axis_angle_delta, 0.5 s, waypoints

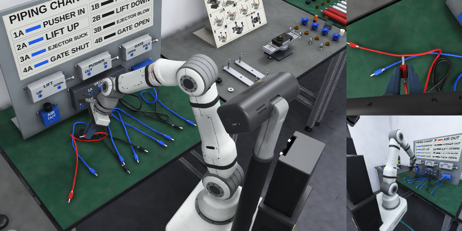R 576 99 125, 29 40 -87, 80 -60 -1, 13. Base. Camera -219 809 1222, 37 -62 -69, -83 -55 4

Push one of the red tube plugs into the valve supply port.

position: 4.9 -7.6 -2.2; rotation: 0.00 -0.02 -1.00 38.5; gripper: 0.0
base: 0.1 0.0 0.0
